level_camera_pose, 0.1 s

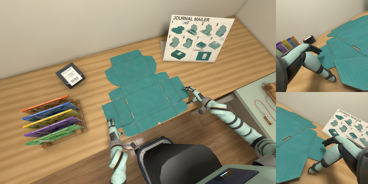R 394 749 282, -40 90 19, -21 -29 93, 81, tips 13 -11 103, 18 89 104, 3 90 105. L -59 748 76, 11 90 43, 57 30 -77, 81, tips 13 11 103, 18 -89 104, 3 -90 105. Base. Camera 774, 8 93 37, 100 -9 0
R598687321460590519479471593081t500500500i500500500m500500500 L485687269511590543557530423081t500500500i500500500m500500500 B500500500

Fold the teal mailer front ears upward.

R596687320459590517477472593081t501500500 L487686270514590542555528422081
